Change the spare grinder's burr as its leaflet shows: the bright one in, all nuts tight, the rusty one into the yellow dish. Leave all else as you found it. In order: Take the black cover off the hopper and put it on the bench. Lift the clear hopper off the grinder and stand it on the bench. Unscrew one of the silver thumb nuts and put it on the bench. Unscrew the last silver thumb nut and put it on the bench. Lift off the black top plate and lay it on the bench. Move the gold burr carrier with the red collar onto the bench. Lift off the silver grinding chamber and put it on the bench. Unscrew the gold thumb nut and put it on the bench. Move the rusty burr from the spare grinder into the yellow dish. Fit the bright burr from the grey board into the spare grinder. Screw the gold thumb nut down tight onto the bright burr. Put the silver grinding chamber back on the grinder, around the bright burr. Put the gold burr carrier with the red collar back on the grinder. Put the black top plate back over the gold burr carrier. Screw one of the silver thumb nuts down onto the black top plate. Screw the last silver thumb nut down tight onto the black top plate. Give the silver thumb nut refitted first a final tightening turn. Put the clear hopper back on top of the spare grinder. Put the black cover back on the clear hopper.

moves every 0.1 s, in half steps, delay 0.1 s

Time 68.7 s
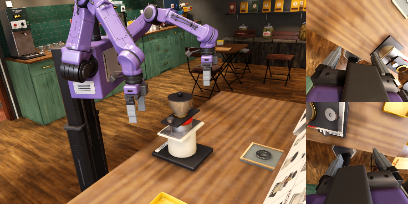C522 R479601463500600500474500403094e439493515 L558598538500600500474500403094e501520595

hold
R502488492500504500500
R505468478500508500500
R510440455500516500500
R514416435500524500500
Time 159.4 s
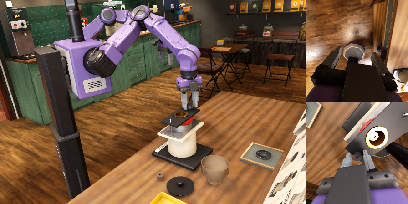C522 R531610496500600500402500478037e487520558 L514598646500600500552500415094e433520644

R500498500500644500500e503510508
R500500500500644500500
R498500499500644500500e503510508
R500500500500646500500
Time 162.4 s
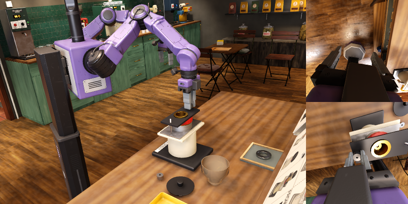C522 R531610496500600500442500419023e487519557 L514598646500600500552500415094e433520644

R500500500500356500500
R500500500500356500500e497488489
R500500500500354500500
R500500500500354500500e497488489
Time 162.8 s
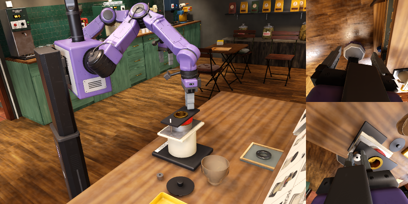C522 R531610496500600500518500402023e486517556 L514598646500600500552500415094e433520644

R500500500500354500500
R500500500500354500500e496486487
R500500500500354500500
R500500500500354500500e495484484
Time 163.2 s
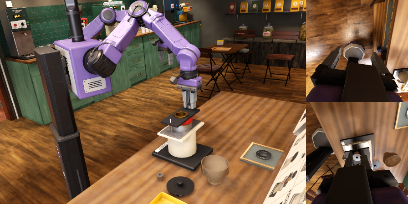C522 R531610496500600500584500445023e485515553 L514598646500600500552500415094e433520644

R500500500500362500500
R500500500500400500500
R500500500500450500514
R500500500500522500500e502506505
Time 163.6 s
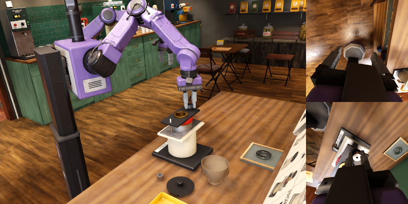C522 R531610496500600500599500511023e484512550 L514598646500600500552500415094e433520644

R500500500500582500500
R500498500500622500500e507520522
R499498502500638500500
R500498500500642500500e506520519
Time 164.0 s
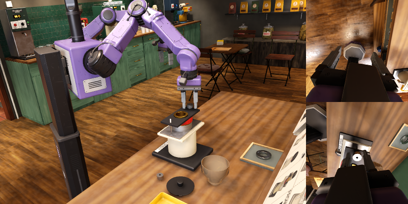C522 R531610496500600500595500470037e485513552 L514598646500600500552500415094e433520644

R500500500500644500500
R500500500500644500500e506518514
R500500500500646500500
R500500500500644500500e506516514
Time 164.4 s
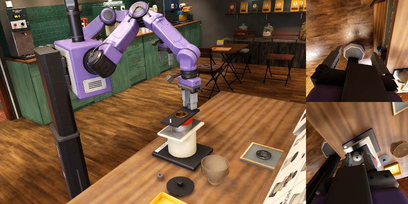C522 R531610496500600500545500411037e486516554 L514598646500600500552500415094e433520644

R500500500500646500500
R500500500500644500500e505516512
R500500500500646500500
R500500500501644498500e503514511
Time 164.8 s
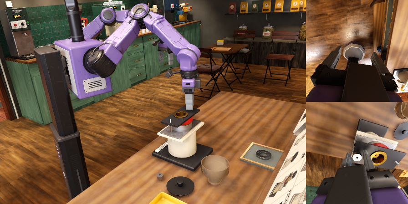C522 R531610496500600500467500406037e486518556 L514598646500600500552500415094e433520644

R498500499501644498500
R497500501500644500500e504514509
R500500500500646500500
R500500500500646500500e503510506
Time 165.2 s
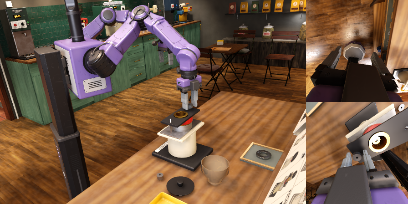C522 R531610495500600500409500458037e487520558 L514598646500600500552500415094e433520644

R500500500500646500500e502508505
R500500500500644500500e503510506
R500498500500644500500
R500498500500644500500e502508505
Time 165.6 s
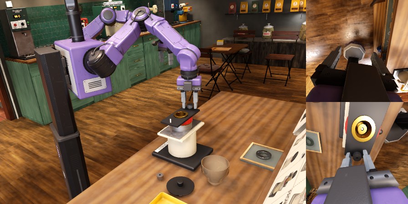C522 R531610495500600500407500537037e487522559 L514598646500600500552500415094e433520644

R500500500501646498500
R500500500500646500500e502508505
R499500502500638500500
R500500500500600500500
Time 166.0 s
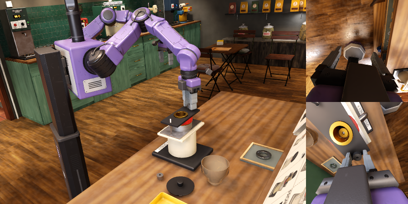C522 R531610495500600500462500593037e487523559 L514598646500600500552500415094e433520644

hold
R498500499500522500500
R498500499500506500463
hold
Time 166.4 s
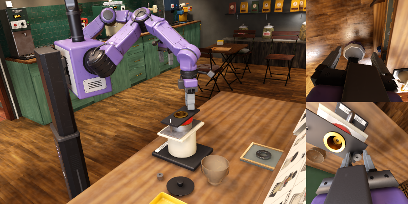C522 R531610495500600500495500600037e488523559 L514598646500600500552500415094e433520644

hold
hold
hold
hold
hold
